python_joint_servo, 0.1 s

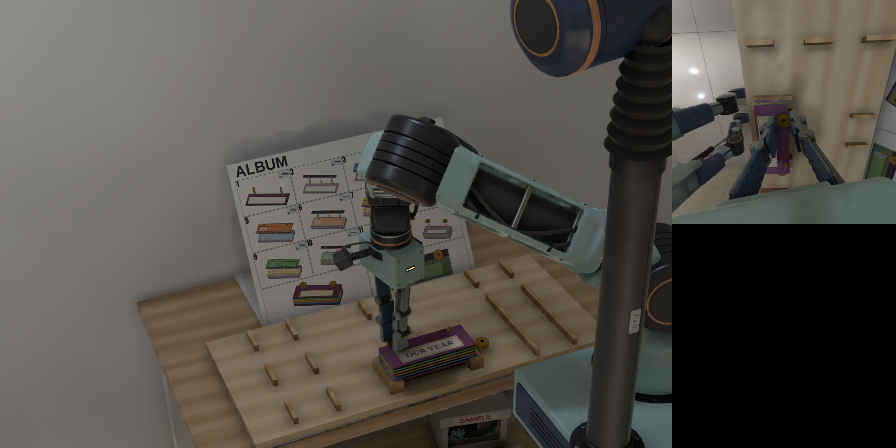R joints -75 57 -61 115 66 54 53, 415 207 90, -1 0 -100, 97 24 -1, 21. Torso joints 410. Base. Camera -927 765 1214, 80 -28 -53, -36 -93 -5
arm.servo_j([-1.305, 0.990, -1.065, 2.006, 1.148, 0.937, 0.928])
arm.gripper.move(0.021)
torso.move(0.410)
base.move(0.000, 0.000, 0.000)

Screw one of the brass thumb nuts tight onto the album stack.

arm.servo_j([-1.341, 1.045, -1.120, 2.008, 1.201, 0.988, 1.391])
arm.gripper.move(0.016)
